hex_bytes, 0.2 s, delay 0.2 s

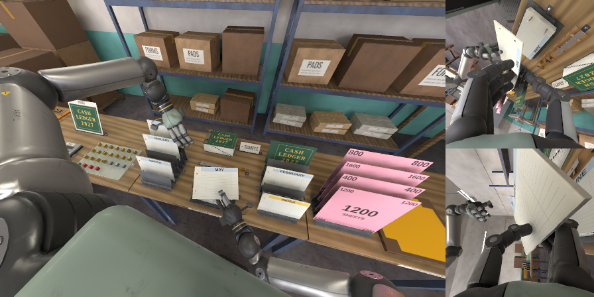R -13 628 300, -48 -6 88, 4 99 10, 0, tips 0 12 133, 23 28 148, 0 28 147, -23 28 148. L -157 467 458, 43 84 -33, -9 40 91, 21, tips 0 20 145, 23 -18 146, 0 -18 147, -23 -18 147. Base. Camera 820, 0 75 66, 100 0 0

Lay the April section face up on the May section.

7E78928DC6CE912863FFF8008008008008008008008008008008008009009A77006B781191CD61800800800800800800800800800800800800800800800
